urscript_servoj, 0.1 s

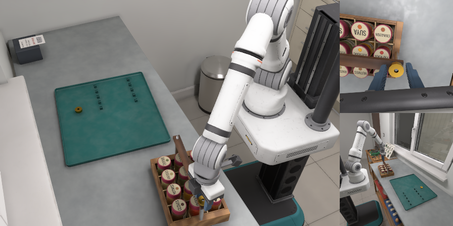R joints -40 28 108 0 44 -149, 444 328 158, 0 0 -100, -16 99 0, 38. Torso joints 537. Base. Camera 714 812 1071, -23 -66 -71, -95 32 0
servoj([-0.7064, 0.4917, 1.8872, 0.0031, 0.7638, -2.6011])
rq_move(167)
set_torso([0.537])
set_base([0.000, 0.000, 0.0000])

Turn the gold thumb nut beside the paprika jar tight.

servoj([-0.7060, 0.4931, 1.8870, 0.0028, 0.7636, -2.5978])
rq_move(213)
